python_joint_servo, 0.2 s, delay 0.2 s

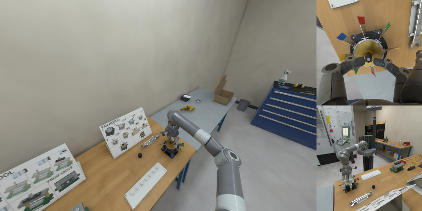R joints 25 101 105 87 126 -131 -115, 650 185 115, 0 -1 -100, 74 67 -1, 20, tips 0 -23 158, 30 124 157, 0 21 160, -30 124 157. Torso joints 840. Base. Camera 28 174 871, 82 17 -54, 20 -98 0
arm.servo_j([0.431, 1.755, 1.826, 1.522, 2.203, -2.294, -1.999])
arm.gripper.move(0.020)
arm.move_thumb(0.000, -0.023, 0.158)
arm.move_index(0.030, 0.124, 0.157)
arm.move_middle(0.000, 0.021, 0.160)
arm.move_ring(-0.030, 0.124, 0.157)
torso.move(0.840)
base.move(0.000, 0.000, 0.000)

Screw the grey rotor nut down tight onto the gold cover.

arm.servo_j([0.430, 1.755, 1.826, 1.521, 2.203, -2.293, -1.997])
arm.gripper.move(0.011)
arm.move_thumb(0.000, -0.021, 0.158)
arm.move_middle(0.000, 0.013, 0.160)
